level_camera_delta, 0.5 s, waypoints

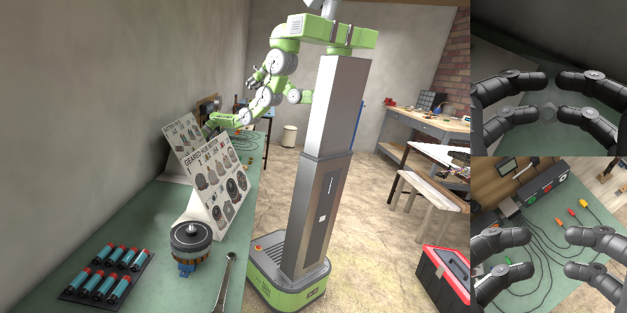R 129 165 1833, -43 78 45, 72 -1 70, 27, tips 18 -21 131, 18 21 130, -18 21 131, -18 -22 131. L -255 539 1497, -63 76 -17, -26 0 96, 5, tips 19 12 129, 18 -9 127, -18 -16 130, -18 15 130. Base. Camera 564, 3 36 93, 100 -8 0

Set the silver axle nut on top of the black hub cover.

R501500500500500500501t500500500i500500500m500500500r500500500 L595390558500565495501i500500500m500505498r500494498 B500500500
